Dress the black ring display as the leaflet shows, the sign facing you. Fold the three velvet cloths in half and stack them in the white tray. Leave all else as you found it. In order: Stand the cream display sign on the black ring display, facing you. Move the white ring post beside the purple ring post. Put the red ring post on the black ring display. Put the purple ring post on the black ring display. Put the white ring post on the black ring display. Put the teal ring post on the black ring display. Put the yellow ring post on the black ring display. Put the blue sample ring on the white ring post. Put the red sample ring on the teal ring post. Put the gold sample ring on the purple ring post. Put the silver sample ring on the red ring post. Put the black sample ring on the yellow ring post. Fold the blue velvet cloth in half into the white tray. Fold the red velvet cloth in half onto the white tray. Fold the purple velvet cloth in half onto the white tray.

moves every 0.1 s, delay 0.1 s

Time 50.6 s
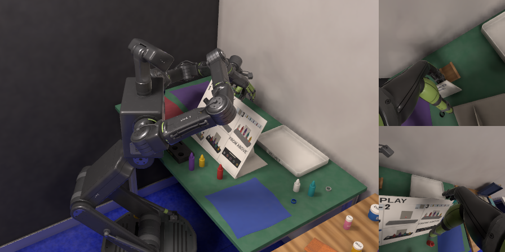C536 R554749652500600500600500501096t515488623i521606624m504606625r487607622l472604602e528715576 L564803729475593474429464440051t510511623i521447624m504444625r490462559l479462554e493777756

Lt503480503i500499501
Lt502482501i500499501
Lt502487500
Lt501489499
Lt501491499
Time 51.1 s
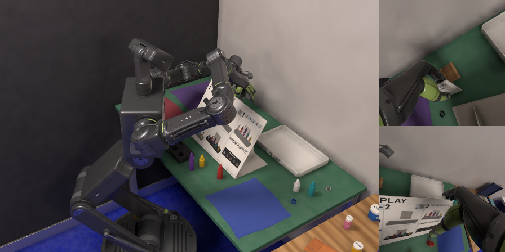C536 R554749652500600500600500501096t515488623i521606624m504606625r487607622l472604602e528715576 L564803729475593474429464440023t514482627i521445625m504444626r490462559l479462554e493777756

Lt502491498
hold
Lt501496499
hold
hold
L499499499
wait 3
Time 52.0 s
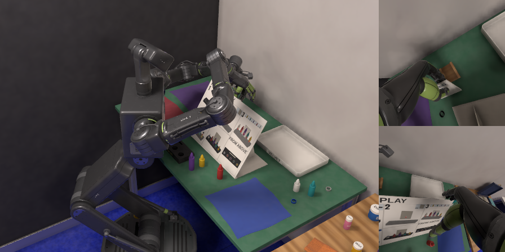C536 R554749652500600500600500501096t515488623i521606624m504606625r487607622l472604602e528715576 L564803729475593474429464440012t516471625i521445625m504444626r490462559l479462554e493777756

L498499500501501499500
L497498500
L495498501500501500500
L494498502500501500500
L494499502501502500500
L494498502501502500500
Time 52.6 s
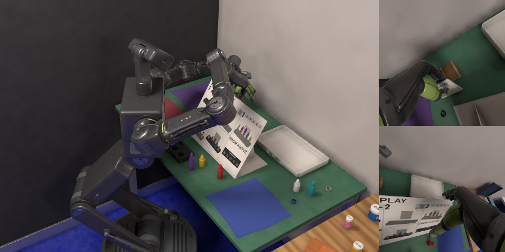C536 R554749652500600500600500501096t515488623i521606624m504606625r487607622l472604602e528715576 L562803730475593475428465441012t516471625i521445625m504444626r490462559l479462554e492777757

L493498502501502500500
L493498502501502500500
L494498502501502500500
L494499501501502500500
L494499501
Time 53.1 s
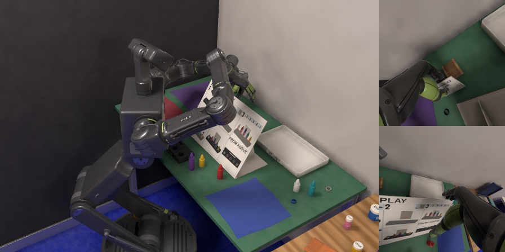C536 R554749652500600500600500501096t515488623i521606624m504606625r487607622l472604602e528715576 L559803731474594478425466443012t516471625i521445625m504444626r490462559l479462554e489776759

L494498502500502500500
L495498501
L496499500501501500500
L497499500
hold
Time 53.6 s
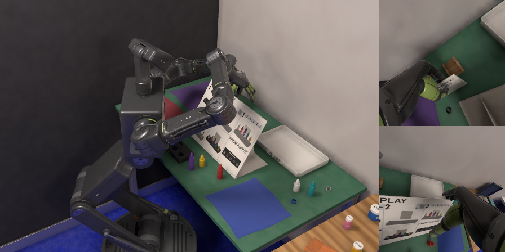C536 R554749652500600500600500501096t515488623i521606624m504606625r487607622l472604602e528715576 L557803732473594479424466445012t516471625i521445625m504444626r490462559l479462554e486775760

hold
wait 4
Lt501489499i500504499m501504498
hold
Lt501488498i500503499
Lt501486496i500502499m500502499
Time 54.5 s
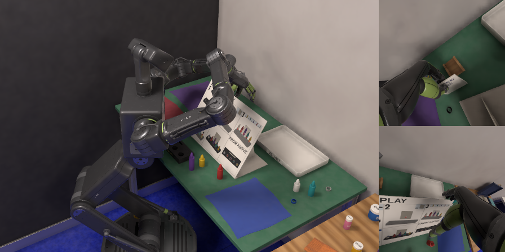C536 R554749652500600500600500501096t515488623i521606624m504606625r487607622l472604602e528715576 L557803733473594480424466445003t517464624i521447625m504446624r490462559l479462554e486775761

Lt501486496i500502499m499503499
Lm499504498
Li500506497m500506496
Li499508497m501507496
Lm501508496
